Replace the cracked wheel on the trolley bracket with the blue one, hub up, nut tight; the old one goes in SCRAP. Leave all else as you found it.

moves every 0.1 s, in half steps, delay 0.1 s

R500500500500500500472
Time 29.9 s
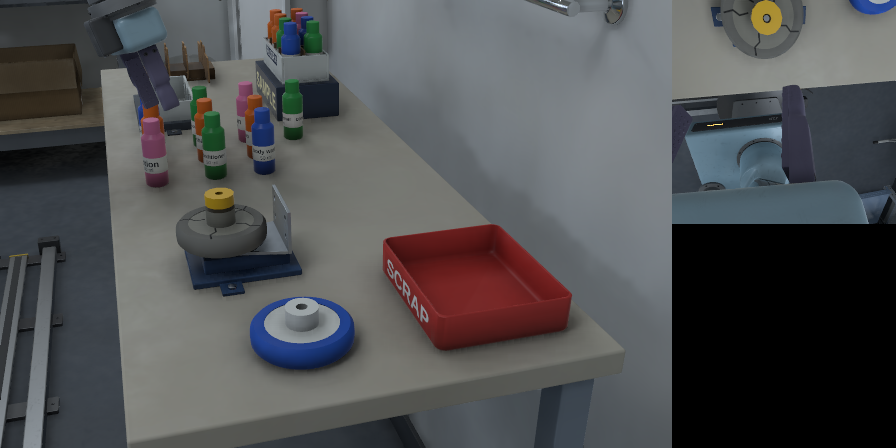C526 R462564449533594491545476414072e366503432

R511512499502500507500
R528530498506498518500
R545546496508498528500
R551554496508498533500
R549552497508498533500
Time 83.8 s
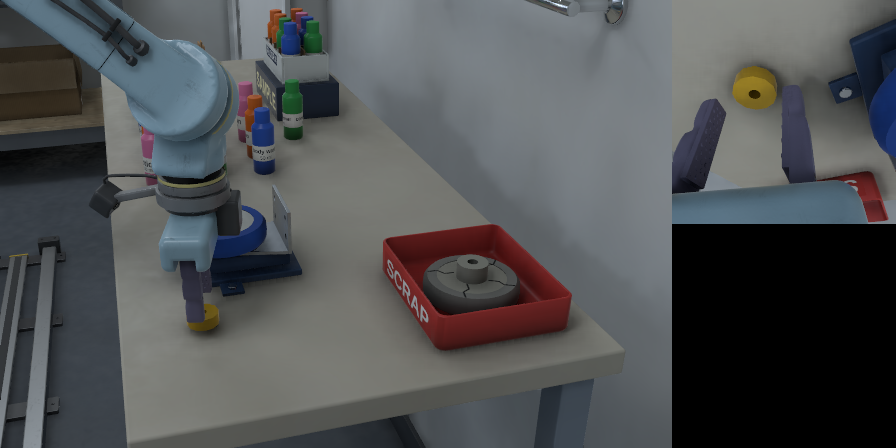C526 R470606426500600500498500600044e402509423

R502514491
hold
R500502497
R498500499500500500460
R500500500500500500460
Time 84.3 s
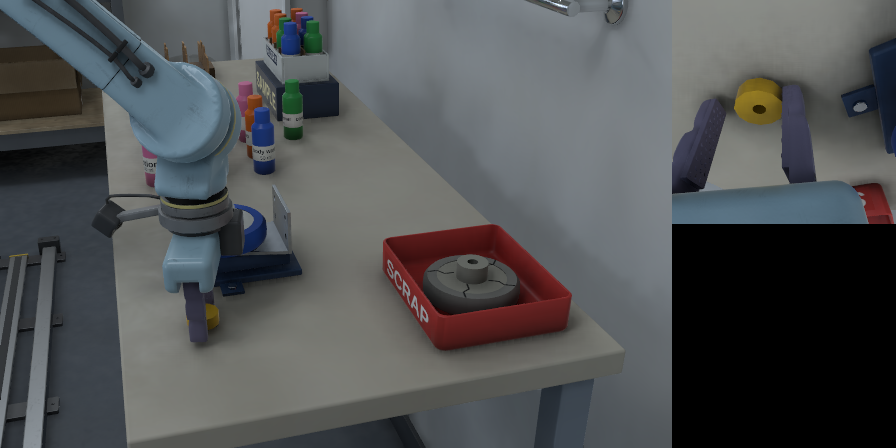C526 R470610425500600500497500600044e405510422

R499500502500500500460
R499500502500500500467
R500500500
hold
hold
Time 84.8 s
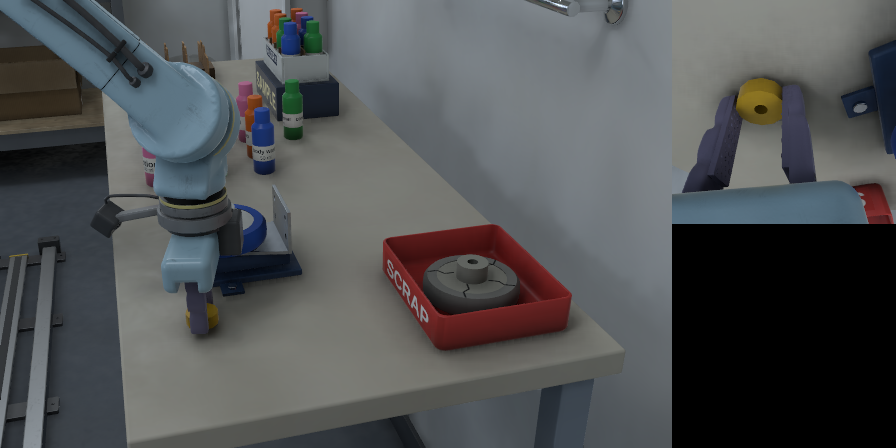C526 R470610425500600500497500600030e405510423

hold
R500472500500492500500
R497442500500480500500
R493420499500456500500
R490412499500430500500
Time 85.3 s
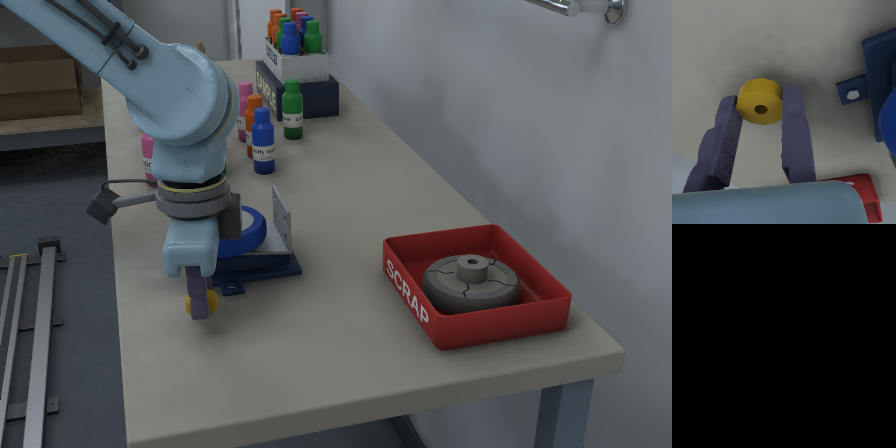C526 R470604425500600500490500600030e401508423

R490422502500416500500
R491436511500410500500
R495458522499406502500
R493472533499400502500
R498486543500398500500
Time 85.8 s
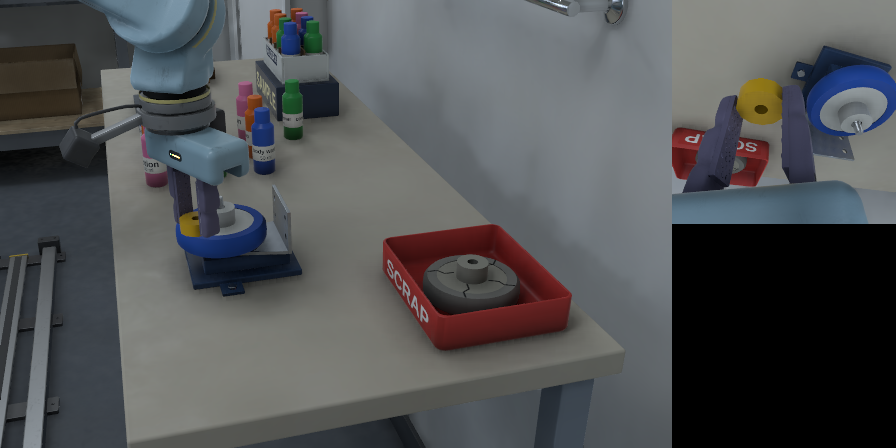C526 R468585427500600500423500564030e391505424

R500496550500396500500
R503502552500398500500
R504502554500398500500
R507504553500396500500
R511508552500398500500
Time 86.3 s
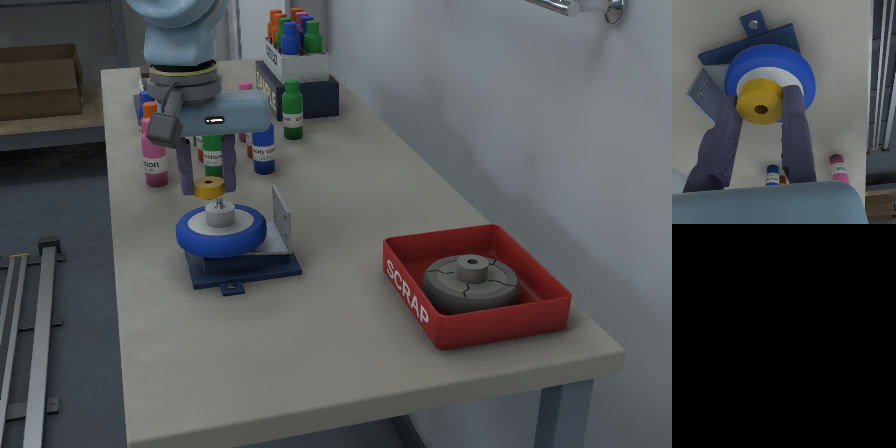C526 R468583440500600500404500472030e392506426

R509514536502422501500
R505520515503454500500
R502516501501480498500
R500506500500494500500
hold
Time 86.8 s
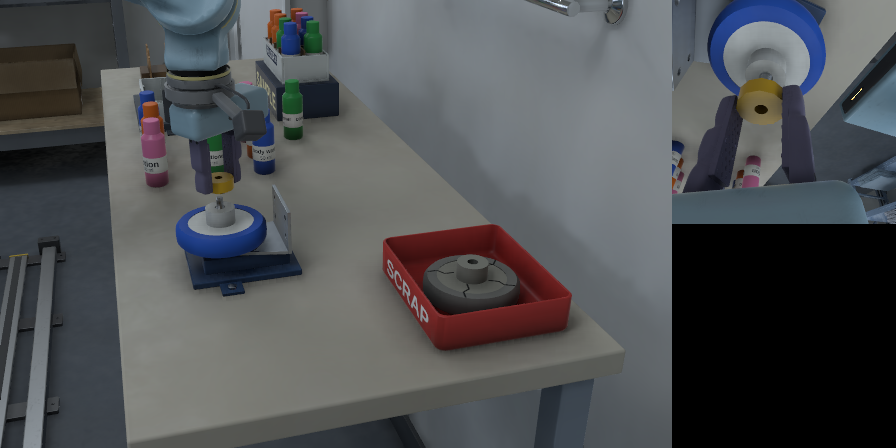C526 R470587448500600500437500422030e396507426

R500500500
hold
R500502500
R500504500
R500508500
R500510500
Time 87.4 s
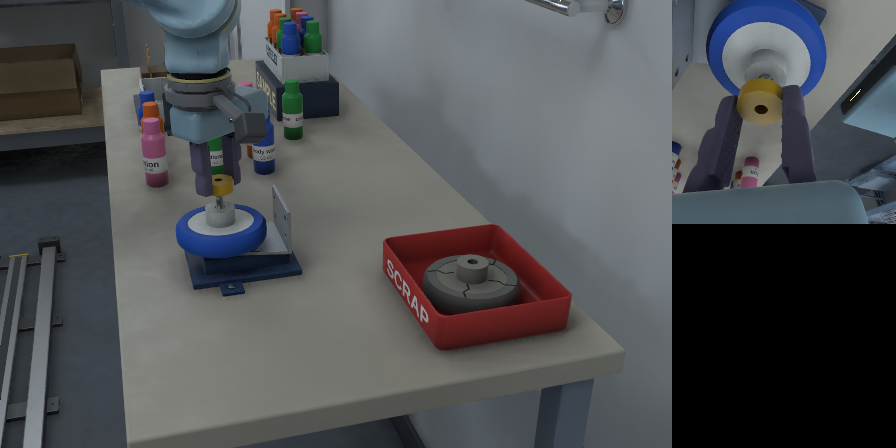C526 R470588448500600500437500422030e397507426

R501512498
R500510500
R500506500
hold
hold
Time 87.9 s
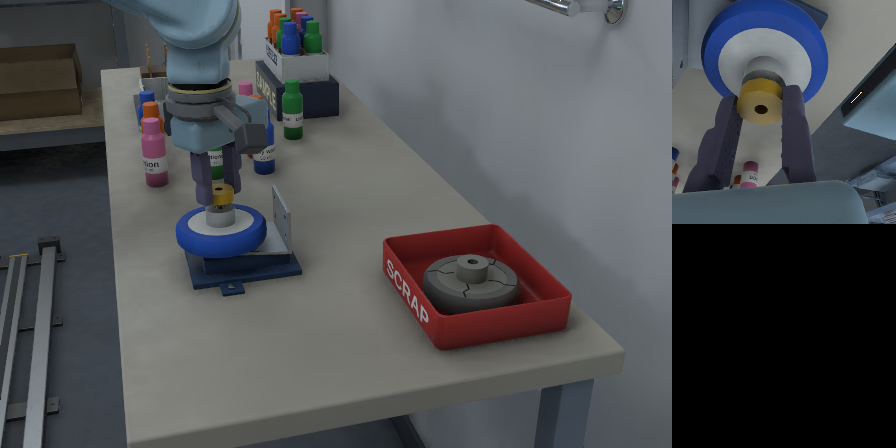C526 R470590448500600500437500422030e398507425

R497500503500540500500
R494500508500580500500
R495500509500594500500
R497500510500594500500
R499500510498596499500
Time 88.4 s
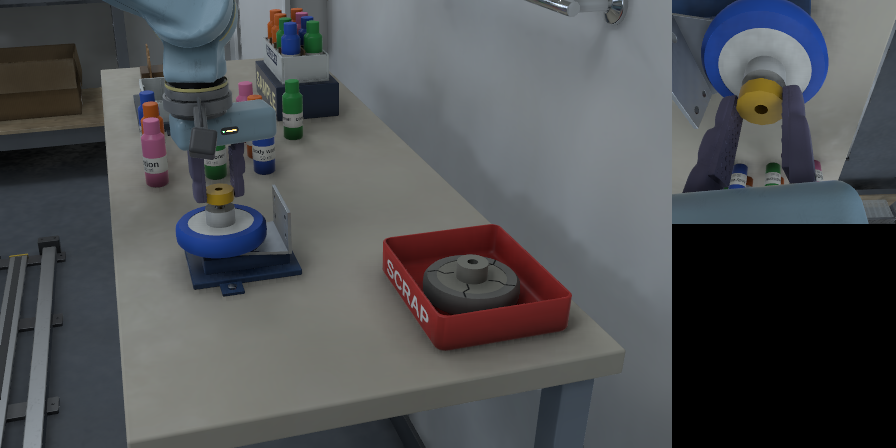C526 R468590450500600500405500468030e397507427

R501500511500596500500
R504500511500596500500
R507500511500596500500
R508500509500596500500
R510500506500598500500
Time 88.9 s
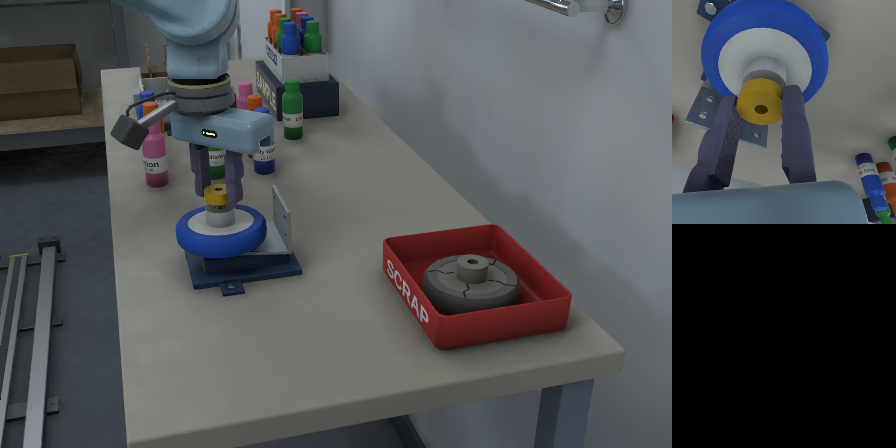C526 R469590453500600500416500554030e397507429

R513500506500600500500
R513500503500598500500
R514500502500600500500
R514500499500600500500
R514500496500604500500
